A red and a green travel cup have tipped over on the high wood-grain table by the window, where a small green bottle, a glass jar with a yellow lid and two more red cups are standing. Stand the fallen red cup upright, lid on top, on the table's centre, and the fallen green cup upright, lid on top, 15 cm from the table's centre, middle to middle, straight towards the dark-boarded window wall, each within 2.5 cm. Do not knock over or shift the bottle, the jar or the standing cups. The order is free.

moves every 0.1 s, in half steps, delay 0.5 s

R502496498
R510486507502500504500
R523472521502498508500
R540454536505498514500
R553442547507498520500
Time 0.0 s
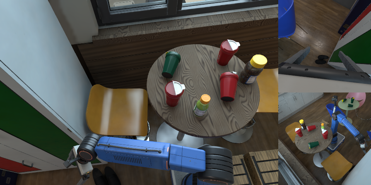C559 R396754285448583478454495588128

R561430555509496522500
R563426561509496522500
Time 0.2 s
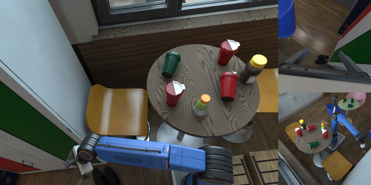C559 R396754285448583478454494588128

R564426563509498520500
R566426564511498519500
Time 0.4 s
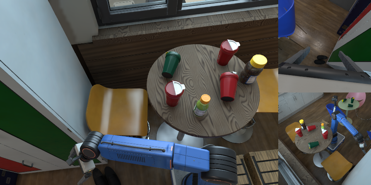C559 R399750288445581479453492588128

R564428567513498517500
R562430569513498515500
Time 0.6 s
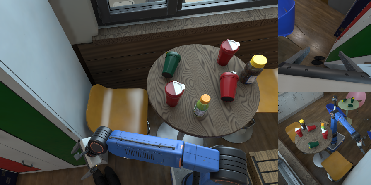C559 R406742295438576481453484587128

R562432571515498513500
R562434571515498511500
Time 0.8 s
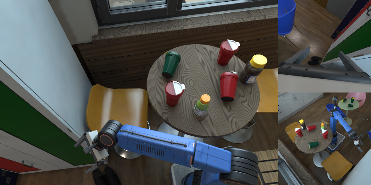C559 R411737300434573482453479586128

R562434571515500511500
R562436573517500509500
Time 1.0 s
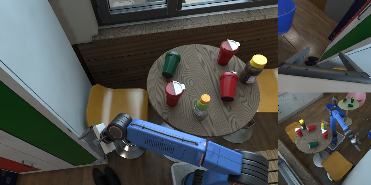C559 R419728309428568484454471584128

R564436575516498507500
R564438577516498505500
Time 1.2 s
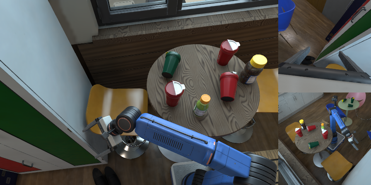C559 R424723315426566486455467583128

R564440575516498505500
R564440575516498503496
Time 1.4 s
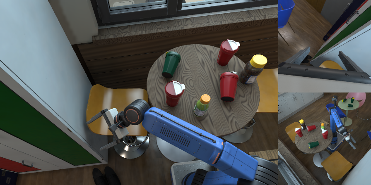C559 R430716322423563489456461581128

R566444576516498503500
R568444576518498501491
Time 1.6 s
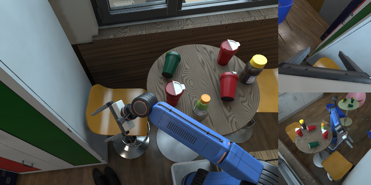C559 R437710330421561492457455578128

R568446576518498499500
R568450578518498497486
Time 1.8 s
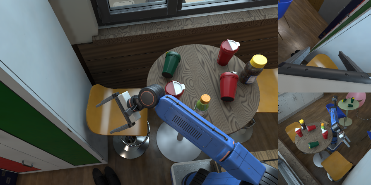C559 R443703339420560494457449575128

R570454578516498497500
R574454578516498497496
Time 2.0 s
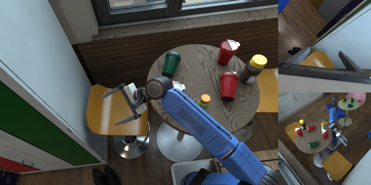C559 R450698347419559497457445571128

R576458578518498495500
R578464578518496493495
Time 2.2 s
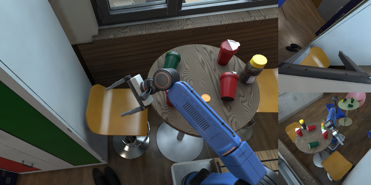C559 R457692354419559500456440567126

R582470574515496489500
R586478573515496487495
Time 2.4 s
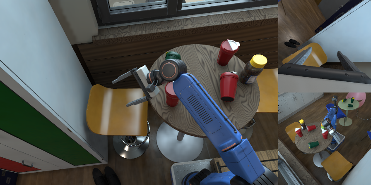C559 R464687363420559502455437563114

R592486567515494485500
R598496563513494483500
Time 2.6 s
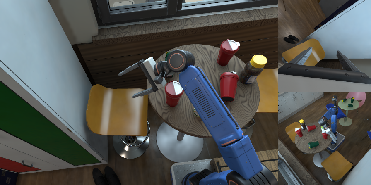C559 R472683371420560505454434559110

R601506559513494481500
R603516556511494477500
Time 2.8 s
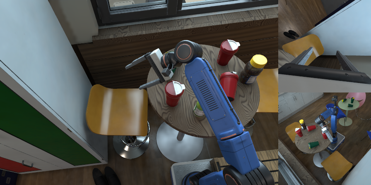C559 R480679379422562507451431554105

R597528553509492475500
R585538551505492478500
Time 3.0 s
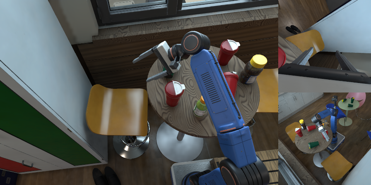C559 R492677388425566510445431548100

R566540542503494482500
R548536533501496484500
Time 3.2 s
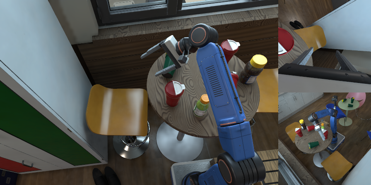C559 R500678393428569511441432544100

R529522520501498488500
R513508509
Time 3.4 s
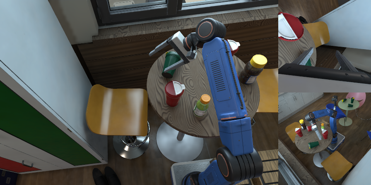C559 R510680399434574512435435540100

hold
hold
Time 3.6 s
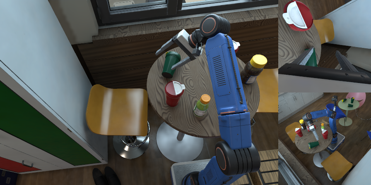C559 R520685405440579511429440537100

hold
hold
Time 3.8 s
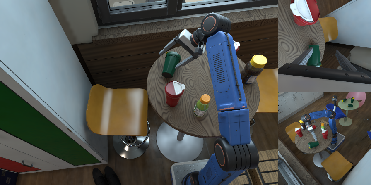C559 R522688407442581511426443536100

hold
R504494496
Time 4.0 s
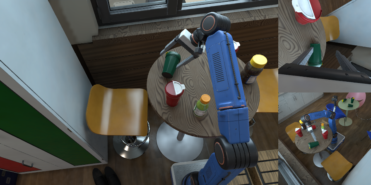C559 R523689408444582511425444535100

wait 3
R513514511500498496500
R525536525499496490500
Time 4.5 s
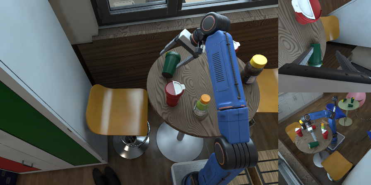C559 R523689408444582511425444536100

R530560538499494484500
R528570545501492482500
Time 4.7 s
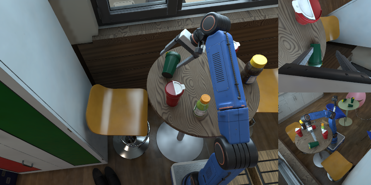C559 R523688408444582511425444536100

R519574547501492484500
R508566544501492488500
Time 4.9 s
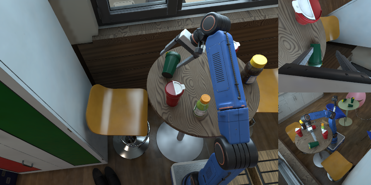C559 R523688408444582511425444536100

R500556532501494490500
R495540520
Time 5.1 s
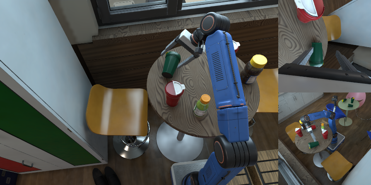C559 R525692410446584510423447535100

R496518508
R502504502
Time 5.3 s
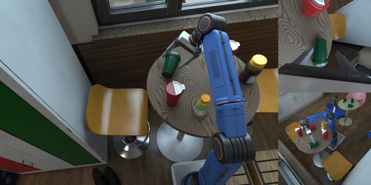C559 R528700415452587508419452532100

hold
R504496498500500500460
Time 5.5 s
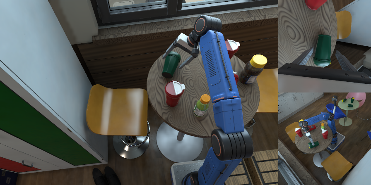C559 R529708420455589507416455530100

R502496500500500500460
R502496500500500500460
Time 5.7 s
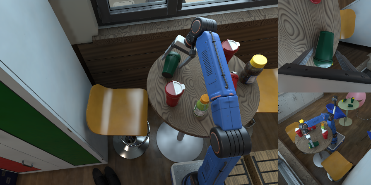C559 R528713422457590507414457528100

R502496498
hold
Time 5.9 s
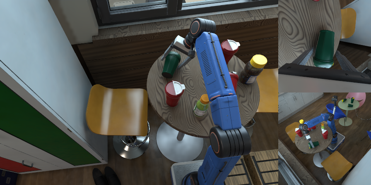C559 R528714423457590507414457528100

R502496498500500500460
R502496498500500500490
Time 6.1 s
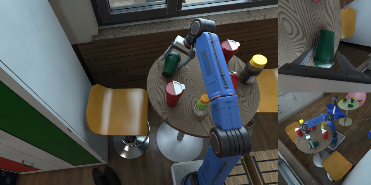C559 R528714423458590507414458529100

R502494498500500500490
R502494498500500500490
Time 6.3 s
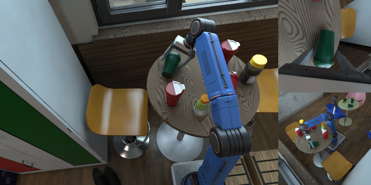C559 R528714423458590507414458529092

hold
hold
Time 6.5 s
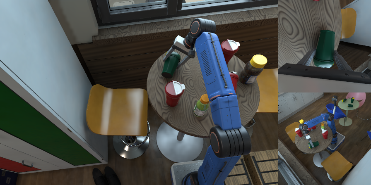C559 R528714423458590507414458529078

R504496498
hold
hold
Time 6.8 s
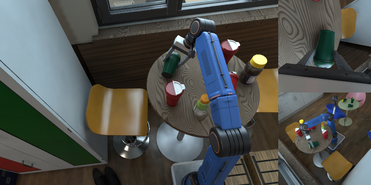C559 R528714423458590507414458529079

hold
R508478502508498500500
R514458503514498499500
R522448505524496499500
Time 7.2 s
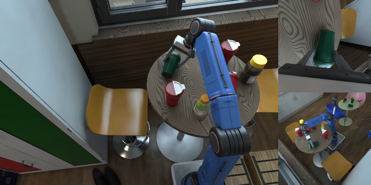C559 R528714423458590507414458529079

R528450506530496498500
R532456504536494498500
R532466506538494496500
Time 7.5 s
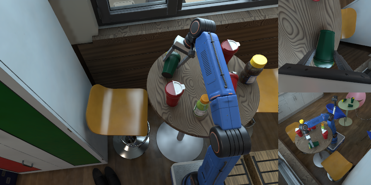C559 R528714423458590507414458529079

R533474508538494496500
R535480510536496496500
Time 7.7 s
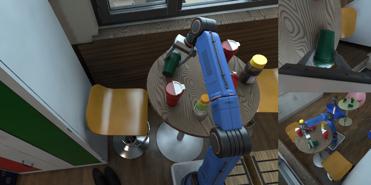C559 R529710423458590510413457526079

R535484510536496496500
R533484508538496494500
